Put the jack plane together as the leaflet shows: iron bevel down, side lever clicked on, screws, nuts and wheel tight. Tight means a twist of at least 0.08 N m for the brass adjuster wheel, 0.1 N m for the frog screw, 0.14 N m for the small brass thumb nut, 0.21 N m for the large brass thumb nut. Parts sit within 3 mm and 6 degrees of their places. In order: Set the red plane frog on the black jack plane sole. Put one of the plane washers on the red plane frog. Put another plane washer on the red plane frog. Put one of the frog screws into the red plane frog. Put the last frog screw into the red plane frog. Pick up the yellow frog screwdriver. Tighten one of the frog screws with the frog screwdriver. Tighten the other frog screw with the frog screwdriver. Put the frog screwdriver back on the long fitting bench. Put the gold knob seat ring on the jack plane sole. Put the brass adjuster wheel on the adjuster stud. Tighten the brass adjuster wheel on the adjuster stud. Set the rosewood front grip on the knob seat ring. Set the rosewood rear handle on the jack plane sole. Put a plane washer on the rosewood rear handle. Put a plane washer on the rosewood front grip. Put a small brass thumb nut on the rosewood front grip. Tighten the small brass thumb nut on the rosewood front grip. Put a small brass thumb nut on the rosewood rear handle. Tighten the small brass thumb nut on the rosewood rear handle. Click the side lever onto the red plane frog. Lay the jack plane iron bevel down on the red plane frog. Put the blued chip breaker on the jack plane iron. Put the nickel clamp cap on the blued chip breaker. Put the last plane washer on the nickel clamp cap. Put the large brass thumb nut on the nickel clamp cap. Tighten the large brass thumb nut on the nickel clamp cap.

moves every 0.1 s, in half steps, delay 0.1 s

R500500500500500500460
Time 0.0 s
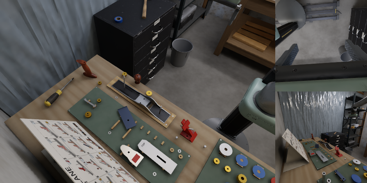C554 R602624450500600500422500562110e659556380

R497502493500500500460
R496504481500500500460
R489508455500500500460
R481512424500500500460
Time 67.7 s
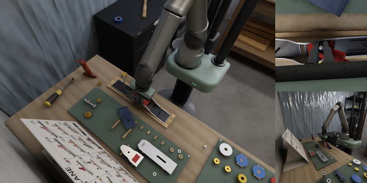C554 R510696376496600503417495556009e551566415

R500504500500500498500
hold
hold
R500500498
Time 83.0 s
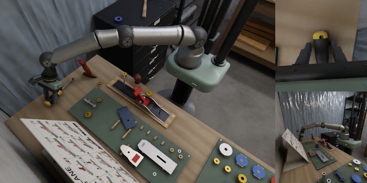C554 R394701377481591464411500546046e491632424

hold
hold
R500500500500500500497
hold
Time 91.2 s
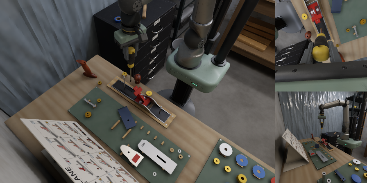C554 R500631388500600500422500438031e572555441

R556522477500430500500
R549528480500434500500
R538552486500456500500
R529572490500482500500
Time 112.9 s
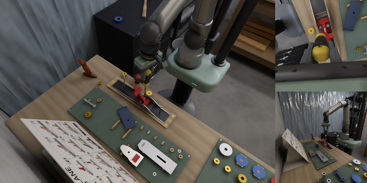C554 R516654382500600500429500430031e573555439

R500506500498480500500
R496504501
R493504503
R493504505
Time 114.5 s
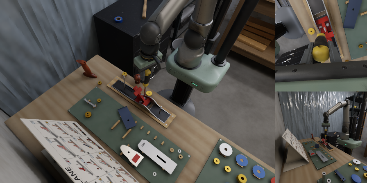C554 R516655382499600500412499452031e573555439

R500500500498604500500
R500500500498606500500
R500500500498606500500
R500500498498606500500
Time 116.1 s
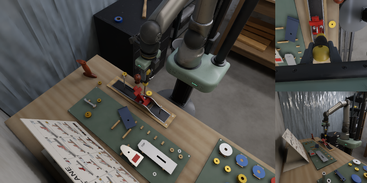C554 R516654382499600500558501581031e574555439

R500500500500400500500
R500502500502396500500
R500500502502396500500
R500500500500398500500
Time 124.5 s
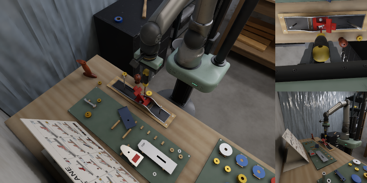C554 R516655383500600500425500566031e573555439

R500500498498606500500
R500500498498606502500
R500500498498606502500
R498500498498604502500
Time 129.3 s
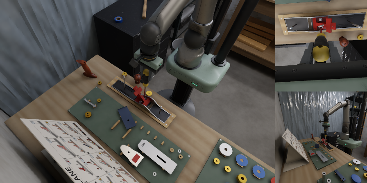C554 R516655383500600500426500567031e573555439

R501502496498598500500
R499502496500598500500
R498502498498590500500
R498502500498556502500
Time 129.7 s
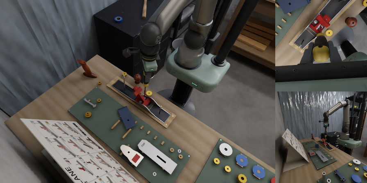C554 R516655382500600501491499600031e573555439

R500502500498520502500
hold
hold
R498502498500532502500
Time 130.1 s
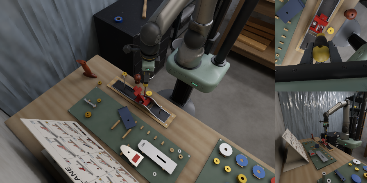C554 R516655382500600500507500600031e573555439

R498502498500562502500
R498502498498570502500
R498502500498570502500
R498502498500572502500
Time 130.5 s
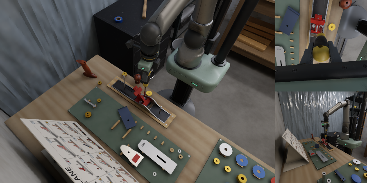C554 R516655382500600500547500588031e573555439

R498502498500572502500
R498502500498572502500
R496502499498570502500
R497502497500546500500
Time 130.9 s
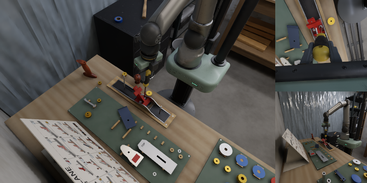C554 R516655382500600500585500553031e573555439

hold
hold
R500502500
hold
R500502500500496502500
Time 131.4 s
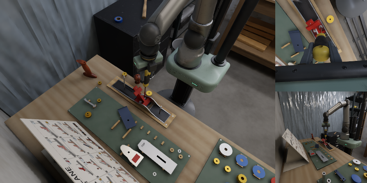C554 R516655382501600500590499543031e573555438

R498500500500490502500
R498496500500490502500
R498494500500494502500
R500494500500496502500
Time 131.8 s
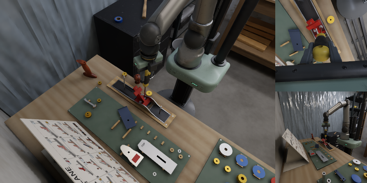C554 R516655382500600500588500547031e573555439

R502498500500498500500
R502500500
hold
R500496500
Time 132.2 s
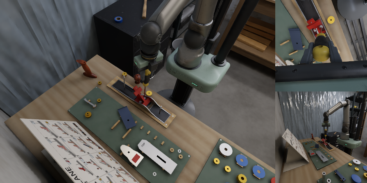C554 R516654382500600500587501549031e574555439

R500478500
R500456500
R500432500
R498418498500496500500
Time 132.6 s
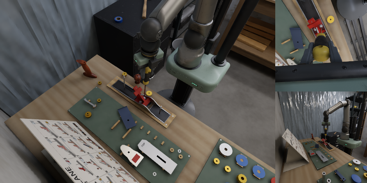C554 R516649382500600500587501549031e575555441

R497430497500478500500
R495454495500456500500
R495474495500440500500
R497488495500430500500
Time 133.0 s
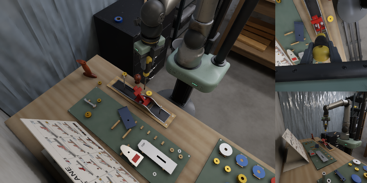C554 R515635381500600499577501564031e578555444

R498494498502426500500
R498492498502424500500
R497492497500424500500
R497494497500424500500
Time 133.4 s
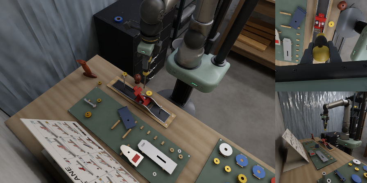C554 R515632380500600500531500595031e577555443

R498494498500424500500
R497492497500424500500
R497492497500424500500
R497494495500424500500
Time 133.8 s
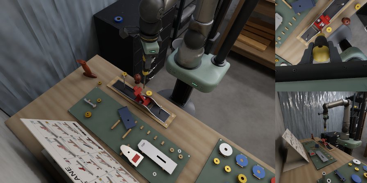C554 R514631380500600500473500596031e577555443

R497494495500424500500
R497494497500424500500
R497494497500424502500
R497494495500424502500
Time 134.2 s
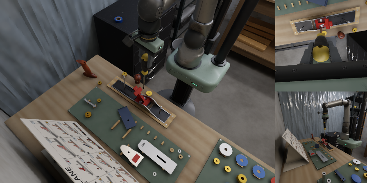C554 R513629379500600500424500565031e576555442

R497496495502424500500
R497496495502424500500
R497496495500426500500
R498498498500426500500
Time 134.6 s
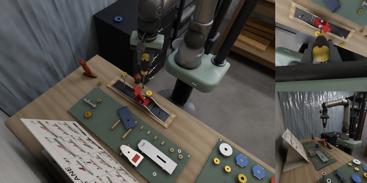C554 R513628378500600500401500511031e576555441

R497498497500424500500
R497498497500424502500
R498500498500424502500
R498500498500424500500
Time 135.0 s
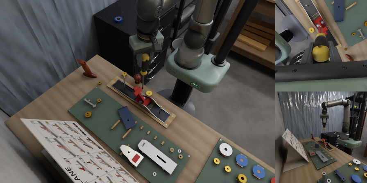C554 R512628377500600500411499454031e575555441

R498502498500424500500
R498506498500426500500
R497522495500438500500
R493544492500456500500
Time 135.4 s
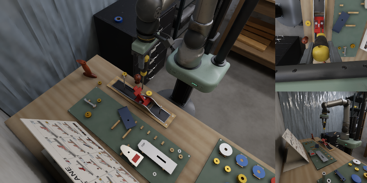C554 R512629377500600500451499413031e575555440

R495572495500476500500
R500592498
R500584500
R500562500
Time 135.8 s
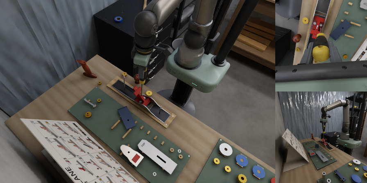C554 R511644376500600500471500404031e572556436

R500532500
hold
hold
hold
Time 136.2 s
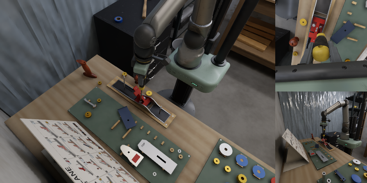C554 R511653376500600500471499404031e570556434

hold
R502502500500498500500
R502506500
R500508500
R498506502
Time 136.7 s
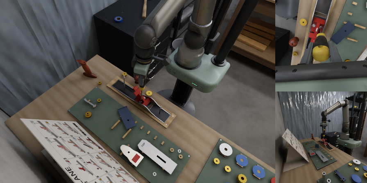C554 R511653376500600500472499404031e570556434

R496504501
R493502503
R491502502
R491502504502500502500
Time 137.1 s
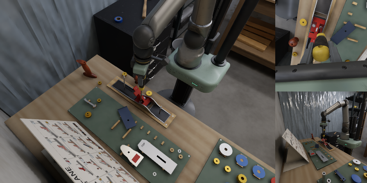C554 R510654376501600499472499404031e569556433

R493502503
hold
R500504500
R506506499
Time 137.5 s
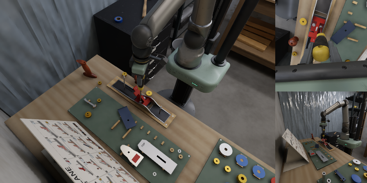C554 R510654376501600499472499404031e568557433

R506506499
R502502498
hold
hold
R500500500500544500500
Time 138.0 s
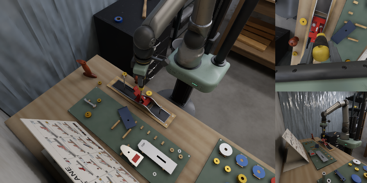C554 R510654376500600500472500404031e569556433

R500500500500588500500
R500500500500602500500
R500500502500604500500
R502500502500604500500
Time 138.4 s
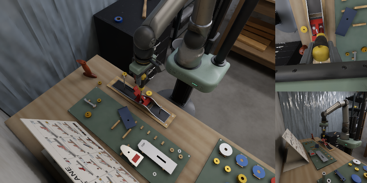C554 R510654376500600500427500432031e569556433

R502500500500602500500
R502500500500602500500
R500500500500604500500
R500500500500602500500
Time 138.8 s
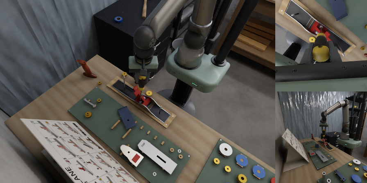C554 R511654376500600500400500505031e570556433

R500500500500602500500
R502500498500604500500
R502500498500604500500
R500500498500602500500
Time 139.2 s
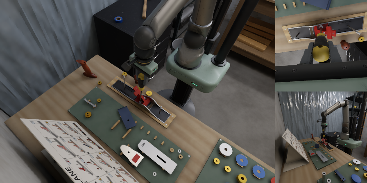C554 R511654376500600500434500575031e570556433

R500500498500602500500
R500500498498604500500
R500500500498604500500
R500500498500602500500
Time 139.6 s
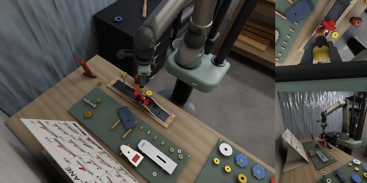C554 R511654376500600500508500600031e570556432

R500500498500594500500
R500494500498554500500
R500490500500502500500
R500490500500450500500
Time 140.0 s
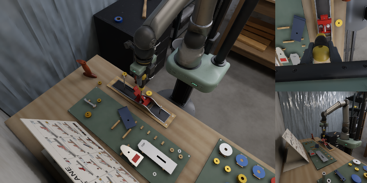C554 R511654376500600500565500576031e570556432

R500498500500414500500
R500500502500400500500
R500500502500398500500
R500500502500396500500
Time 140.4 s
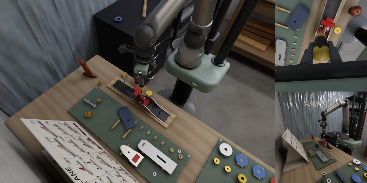C554 R511653376500600500515500599031e570556433

R500500502500396500500
R500500502500398500500
R500500500500398502500
R498500500500396502500
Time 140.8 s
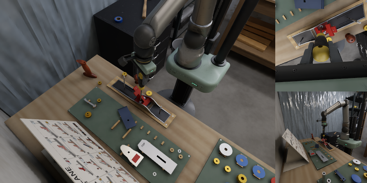C554 R511653376500600500440500580031e570556433

R498500500502396500500
R498500500502396500500
R500500498500396500500
R500500498500396500500
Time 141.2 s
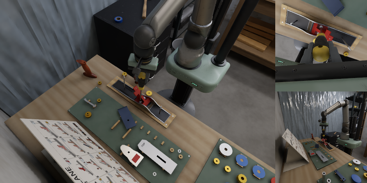C554 R511653376500600500401500512031e570556433

R500500498500396500500
R500500498500398500500
R500502500500404500500
R500504500500440500500
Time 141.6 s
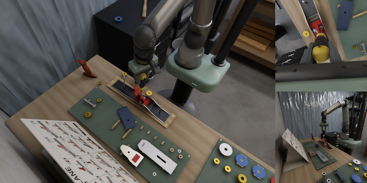C554 R511653376500600500422500437031e569556433

R500504502
R497504503500498500500
R495502505
R493502505
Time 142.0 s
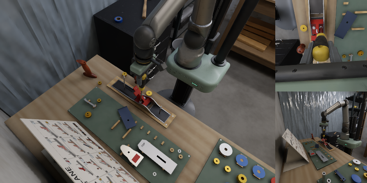C554 R511654376500600500442500419031e569556433

R493502505
R495502503
hold
R500504500
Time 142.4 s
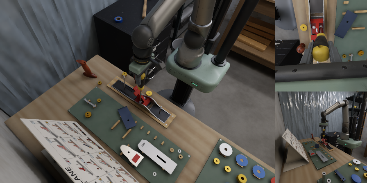C554 R510654376501600499442500419031e568557433

R505504497
R505504497
hold
hold
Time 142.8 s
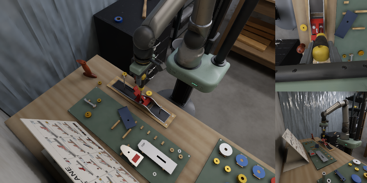C554 R510654376500600500442500419031e569556433

R500502500500544500500
R502500502500590500500
R502500502500606500500
R502500500500606500500
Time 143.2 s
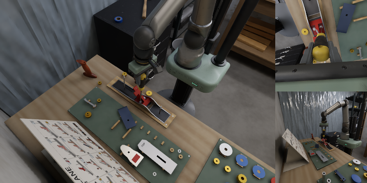C554 R510654376500600500418500443031e569556433

R500500500500604500500
R500500500500604500500
R502500498500606500500
R502500498500606500500
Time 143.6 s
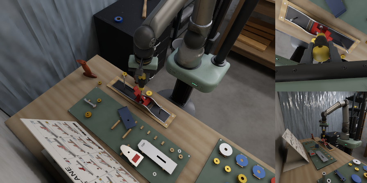C554 R511654376500600500402500520031e569556433

R500500500500604500500
R500500498500604500500
R500500498500606500500
R500500498500604500500
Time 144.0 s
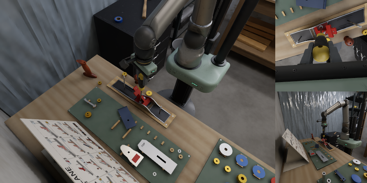C554 R511654376500600500448500585031e570556433

R500500498500604502500
R500500500498606502500
R498500500498606500500
R498500498500596500500
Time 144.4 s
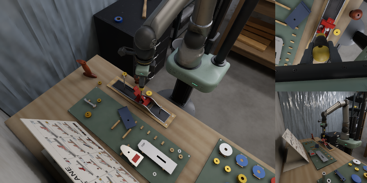C554 R511654376500600500526500596031e570556433

R500494498500554500500
R500490500500502502500
R500492500500450502500
R502498500500414500500
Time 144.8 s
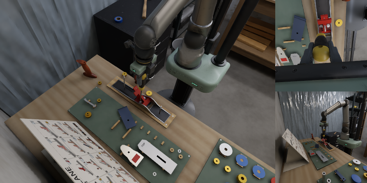C554 R511653376500600500562500578031e570556433

R502500502500400498500
R499500504500398500500
R500500502500396500500
R500500502502396500500
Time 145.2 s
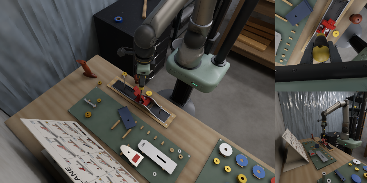C554 R511653376500600499495501600031e570556433

R498500500502398500500
R500500500500398500500
R498500502500396500500
R498500500500396500500
